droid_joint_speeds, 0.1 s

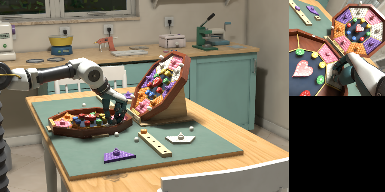R joints 10 17 86 25 -60 -12, 497 -318 828, 0 2 -100, 99 17 0, 13, tips 15 31 125, 24 58 126, 7 60 126, -10 43 56, -22 42 50. Torso joints 446. Base. Camera -226 -1871 1331, 47 85 -24, 87 -49 -2

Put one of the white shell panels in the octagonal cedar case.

[0.04, 0.26, -0.11, 0.74, -0.03, -0.05, 0.99, 0.000, 0.000, 0.000, 0.000, 0.000, 0.000, 0.000, 0.000, 0.000, 0.000, 0.000, 0.000, 0.000, 0.000, 0.000, 0.000, 0.000, 0.000, 0.00]
